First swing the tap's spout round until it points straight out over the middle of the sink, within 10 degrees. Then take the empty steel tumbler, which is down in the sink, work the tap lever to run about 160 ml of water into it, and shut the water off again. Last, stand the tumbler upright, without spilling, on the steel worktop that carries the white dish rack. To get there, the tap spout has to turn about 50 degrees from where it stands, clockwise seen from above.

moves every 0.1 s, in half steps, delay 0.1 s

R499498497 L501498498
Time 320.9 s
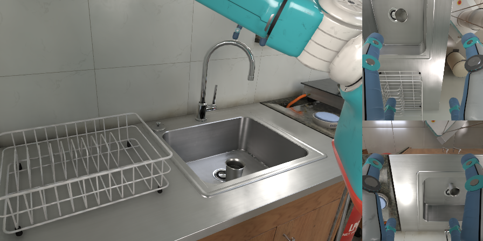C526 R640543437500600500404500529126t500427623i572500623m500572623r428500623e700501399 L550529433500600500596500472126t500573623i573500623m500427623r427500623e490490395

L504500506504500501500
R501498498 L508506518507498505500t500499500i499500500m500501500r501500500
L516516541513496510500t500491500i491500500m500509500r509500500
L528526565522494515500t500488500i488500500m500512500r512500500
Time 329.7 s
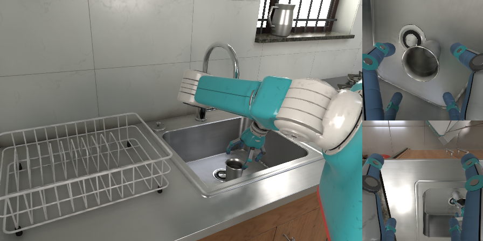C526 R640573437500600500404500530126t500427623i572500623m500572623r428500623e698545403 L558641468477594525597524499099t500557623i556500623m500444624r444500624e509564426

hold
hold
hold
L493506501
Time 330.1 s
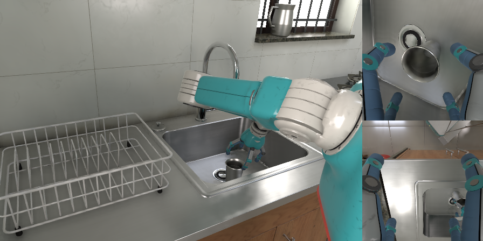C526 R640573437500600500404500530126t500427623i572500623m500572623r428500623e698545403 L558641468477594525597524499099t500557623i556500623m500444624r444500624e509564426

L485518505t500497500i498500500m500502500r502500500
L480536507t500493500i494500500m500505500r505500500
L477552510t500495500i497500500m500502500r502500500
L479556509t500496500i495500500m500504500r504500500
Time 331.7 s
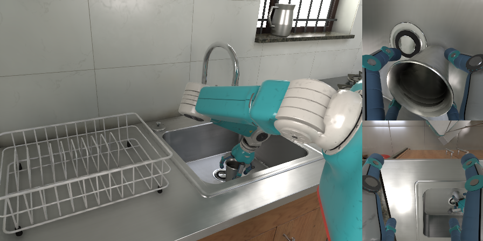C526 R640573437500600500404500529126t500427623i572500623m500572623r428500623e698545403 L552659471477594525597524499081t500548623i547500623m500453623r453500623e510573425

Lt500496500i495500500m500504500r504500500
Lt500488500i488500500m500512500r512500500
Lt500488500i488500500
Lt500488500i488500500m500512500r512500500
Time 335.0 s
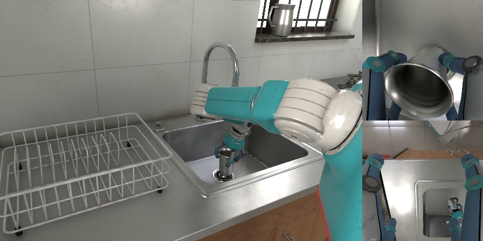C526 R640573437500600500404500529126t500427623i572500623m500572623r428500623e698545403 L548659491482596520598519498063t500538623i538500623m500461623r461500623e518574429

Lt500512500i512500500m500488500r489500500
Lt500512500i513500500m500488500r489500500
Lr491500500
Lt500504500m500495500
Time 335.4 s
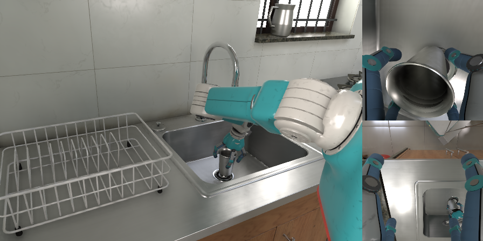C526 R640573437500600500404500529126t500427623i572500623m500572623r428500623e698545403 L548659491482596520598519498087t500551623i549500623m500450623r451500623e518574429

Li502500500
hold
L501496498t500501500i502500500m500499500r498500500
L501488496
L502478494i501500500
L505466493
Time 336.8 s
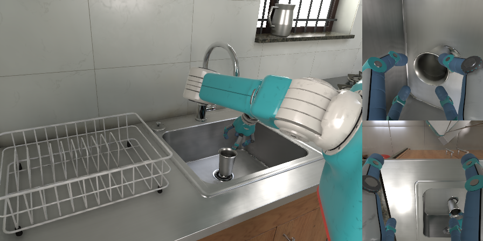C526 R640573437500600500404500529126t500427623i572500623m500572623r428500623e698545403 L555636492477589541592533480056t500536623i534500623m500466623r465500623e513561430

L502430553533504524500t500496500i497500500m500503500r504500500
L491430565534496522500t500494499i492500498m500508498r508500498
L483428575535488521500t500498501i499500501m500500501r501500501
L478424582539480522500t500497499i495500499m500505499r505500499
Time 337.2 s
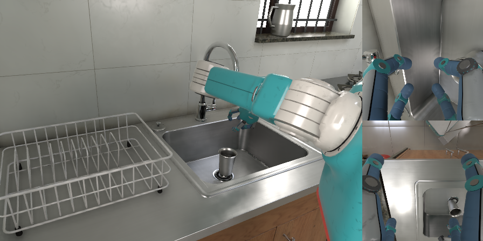C526 R640573437500600500404500530126t500427623i572500623m500572623r428500623e698545403 L554619506462568563583556490042t500529623i527500622m500473622r473500622e520558434

L479424584540476523500t500492498i489500497m500511497r512500497
L482434577537474521500t500500501i502500501m500498501r498500500
L483444562530474516500t500502501e570492524
L487460542523478512500r492500502e563486519
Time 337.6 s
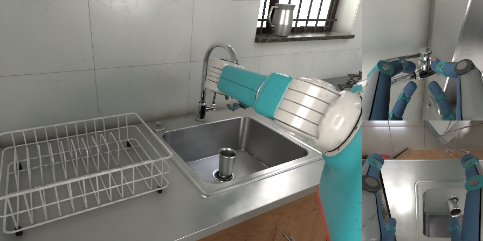C526 R640573437500600500404500530126t500427623i572500623m500572623r428500623e698545403 L550605522443544569573566518032t500524622i521500621m500479621r479500621e530558438

L492470529516484509500e553486513
L497484514509490506500i501500500
hold
hold
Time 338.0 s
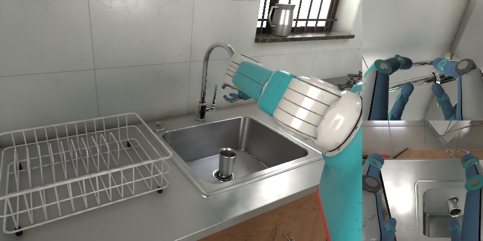C526 R640573437500600500404500530126t500427623i572500623m500572623r428500623e698545403 L548598530431530566564567536043t500528623i529500623m500471623r471500623e542556442

hold
L499498497
L493500501
L483504506e500494500
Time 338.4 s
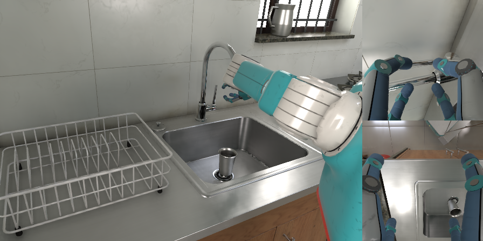C526 R640573437500600500404500529126t500427623i572500623m500572623r428500623e698545403 L547598530431531566564567536043t500528623i528500623m500471623r471500623e542556442

L471508514e503488499
L460512525e508496501
L457514532e513510501
L461514532
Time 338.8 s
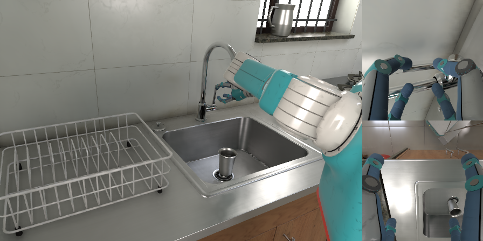C526 R640573437500600500404500529126t500427623i572500623m500572623r428500623e698545403 L539601535431530566564567536043t500528623i528500623m500471623r471500623e544556442

L471510525
L483506515
L491502507
hold
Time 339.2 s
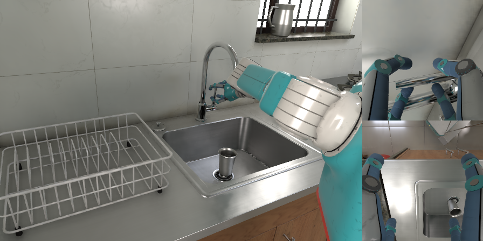C526 R640573437500600500404500529126t500427623i572500623m500572623r428500623e698545403 L535604539431531566564567536043t500528623i528500623m500471623r471500623e546559442

hold
Lt500496500i496500500m500504500r504500500
Lt500495500i495500500m500505500
Lt500495500m500505500r505500500
Lt500495500i495500500m500505500r505500500
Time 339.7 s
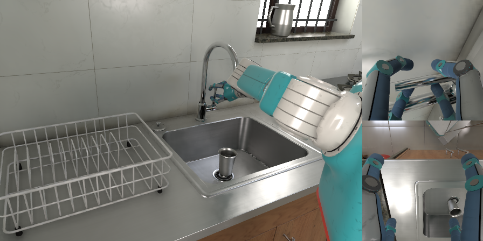C526 R640573437500600500404500530126t500427623i572500623m500572623r428500623e698545403 L535604539431531566564567536037t500525623i525500623m500474623r474500623e546559442

Lt500495500i495500500m500505500r505500500
Lt500495500i495500500m500505500r505500500
Lt500495500i495500500m500505500r505500500
Lt500495500i495500500m500505500r505500500
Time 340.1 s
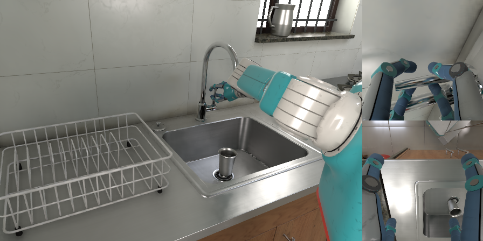C526 R640573437500600500404500530126t500427623i572500623m500572623r428500623e698545403 L535604539431531566564567536026t500519623i520500623m500480623r479500623e546559442

Lt500495500i495500500m500505500r505500500
Lt500495500i495500500m500506500r500500499
Lt500495500i495500500m500506500r499500500
L501496498t500495500i495500500m500506500
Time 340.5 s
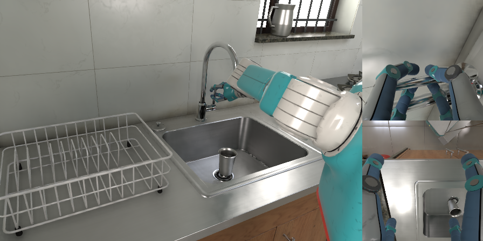C526 R640573437500600500404500529126t500427623i572500623m500572623r428500623e698545403 L534604539431531566564568536013t500512623i514500623m500486624r481500623e546559442

Lt500495500i495500500m500506500
Lt500499500i495500500m500506500
Li494500500m500506500
Lt500501499i494500499m500505499
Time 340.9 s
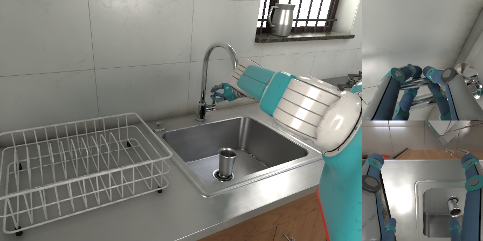C526 R640573437500600500404500529126t500427623i572500623m500572623r428500623e698545403 L535603539431531566564568536006t500511624i509500624m500491624r480500624e546559442

Li494500500m500501499
Lt500492496i490500494m500512493r510500495
Lt500481489i476500481m500527480r526500485
Lt500473480i466500465m500538464r537500472
L504496495t500472478i466500464m500537463r535500472
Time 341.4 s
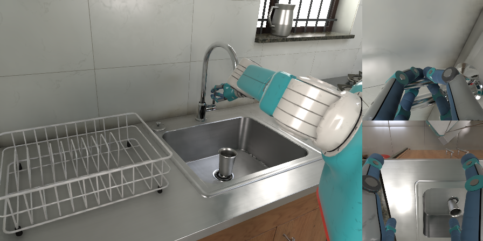C526 R640573437500600500404500529126t500427623i572500623m500572623r428500623e698545403 L534603540431531566564567536001t500509622i504500622m500495623r485500622e546559442

L512496486t500473478r529500476
L518494477t500474479i468500466r527500477
L519494475r529500475
L517494479
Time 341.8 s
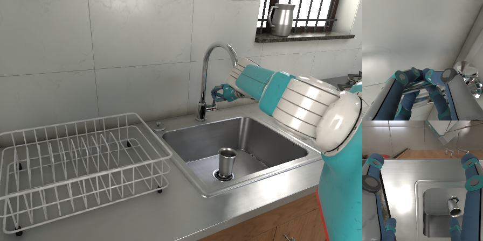C526 R640573437500600500404501529126t500427623i572500623m500572623r428500623e698545403 L535604538431530566564568536000t500507622i503500621m500496622r491500619e544558442

L513494484
hold
L510492491
hold
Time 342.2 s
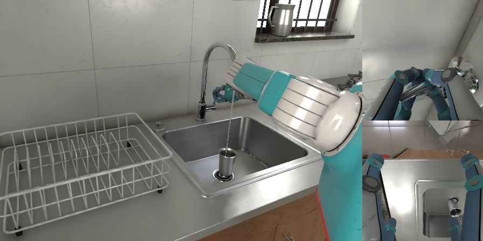C526 R640573437500600500404501529126t500427623i572500623m500572623r428500623e698545403 L535604536431530566564568536000t500507622i504500621m500496622r492500619e543557442

hold
hold
hold
L507494494t500477481i469500469m500534466r525500477
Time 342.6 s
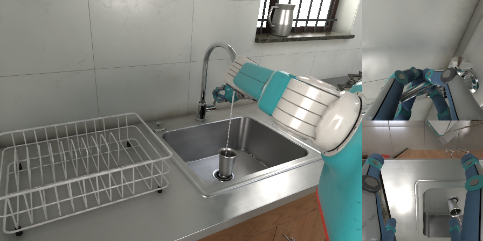C526 R640573437500600500404501529126t500427623i572500623m500572623r428500623e698545403 L535604536431530566564568536000t500507622i504500621m500496622r492500619e543557442

L506494496t500489491i484500485m500518483r513500490
L504494495t500508500i507500499m500494498r494500501
L503496497t500515502i518500502m500483501r486500504
Lt500516502r484500504
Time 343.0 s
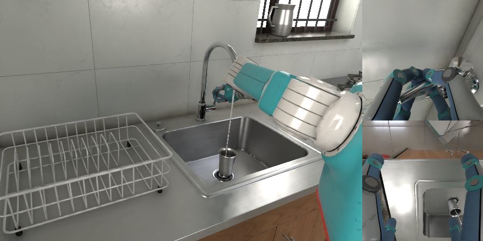C526 R640573437500600500404500529126t500427623i572500623m500572623r428500623e698545403 L535604536431530566564568536001t500508621i505500620m500494621r491500619e543557442

L501498498t500513502m500487502r485500504
Lt500504501r492500502
Lr499500500
Lt500498500r502500500
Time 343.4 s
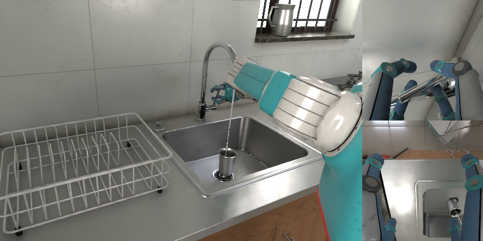C526 R640573437500600500404500530126t500427623i572500623m500572623r428500623e698545403 L536604536431531566564567536032t500524623i522500623m500478623r475500623e543557442

hold
L501496496
L505494493
L510490487
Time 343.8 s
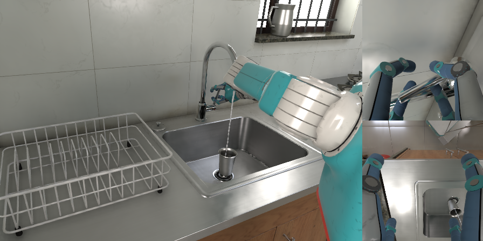C526 R640573437500600500404500530126t500427623i572500623m500572623r428500623e698545403 L536604536431531566564567536031t500522623i522500623m500478623r477500623e543557442

L516488481
L523488475
L524486473t500495500i496500500m500504500r505500500
L516488483i495500500m500505500
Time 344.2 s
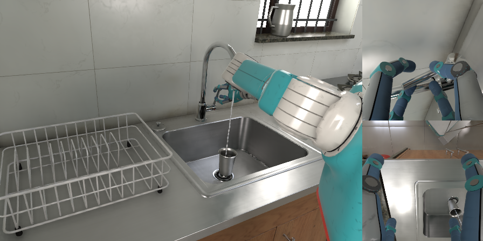C526 R640573437500600500404500529126t500427623i572500623m500572623r428500623e698545403 L539602533431531566564567536031t500522623i522500623m500478623r477500623e541555442

L508492490t500495500i495500500m500505500r506500500
Lt500495500i495500500m500505500r506500500
Lt500495500i495500500m500505500r506500500
Lt500495500i495500500m500505500r506500500
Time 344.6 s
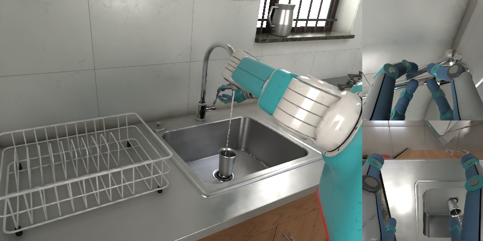C526 R640573437500600500404500529126t500427623i572500623m500572623r428500623e698545403 L542601530431531566564567536019t500516623i517500623m500483623r484500624e541553442

Lt500495500i495500500m500505500r506500500
Lt500495500i494500500m500506500r506500500
Lt500495500i494500500m500501500r506500500
Lt500495500i494500500m500500499r507500499
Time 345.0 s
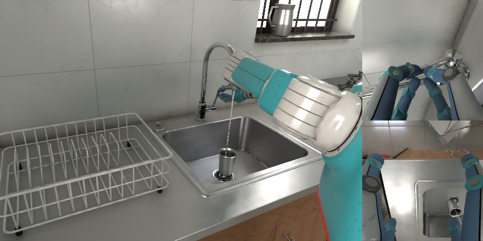C526 R640573437500600500404500529126t500427623i572500623m500572623r428500623e698545403 L542601530431531566564567536009t500510623i511500624m500487624r490500624e541553442

Lt500495500i493500499r506500499
Lt500495500i493500499
Lt500496497i493500496m500509497r507500496
Lt500494496i492500495m500511496r509500495
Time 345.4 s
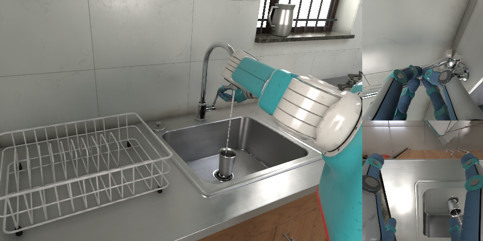C526 R640573437500600500404500530126t500427623i572500623m500572623r428500623e698545403 L542601530431531566565567536008t500507625i509500625m500485624r493500625e541553442

Li491500495
Lt500494497r508500496
Lt500495497i493500497m500507498
Li494500497
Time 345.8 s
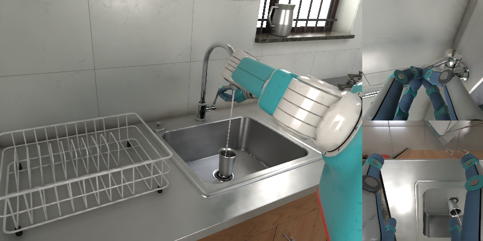C526 R640573437500600500404500529126t500427623i572500623m500572623r428500623e698545403 L542601530431531566564567536002t500507624i507500623m500491622r494500624e541553442

Lr507500496
hold
hold
hold
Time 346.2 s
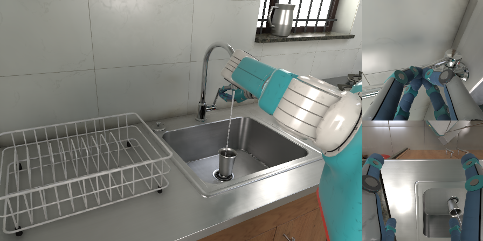C526 R640573437500600500404500529126t500427623i572500623m500572623r428500623e698545403 L542601530431531566564567536001t500507624i507500624m500492623r494500624e541553442

hold
hold
Lt500496498m500504498
Li494500497
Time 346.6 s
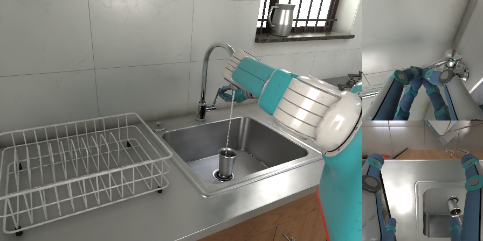C526 R640573437500600500404500529126t500427623i572500623m500572623r428500623e698545403 L542601530431531566564567536001t500507624i507500624m500492623r494500624e541553442

Lr506500497
Lt500496497
hold
Li495500497
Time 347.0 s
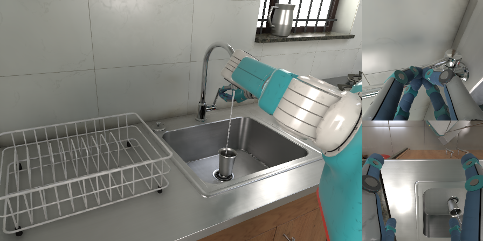C526 R640573437500600500404500529126t500427623i572500623m500572623r428500623e698545403 L542601530431531566564567536002t500507624i507500624m500492623r494500624e541553442

L497498503
L494498509
L492496510t500496498
L489496511
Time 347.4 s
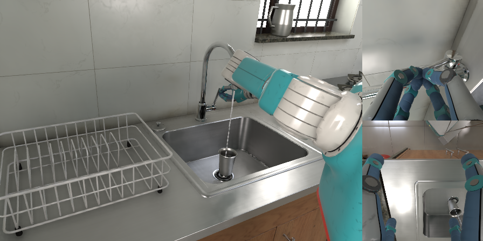C526 R640573437500600500404500529126t500427623i572500623m500572623r428500623e698545403 L542601531431531566564567536001t500507623i507500623m500493622r494500624e541554442

L488498513
L488498513
L489498511r506500497
L490498509m500502499
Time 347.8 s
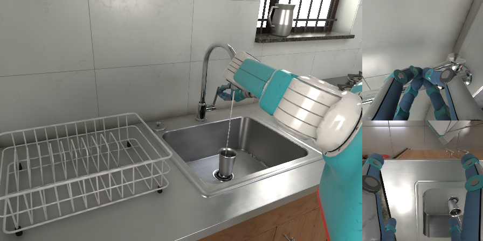C526 R640573437500600500404500529126t500427623i572500623m500572623r428500623e698545403 L541601533431530566564567536001t500507623i507500624m500493622r493500624e542554442

L490498509r505500497
L490500509
L490500509t500497498
L490498509
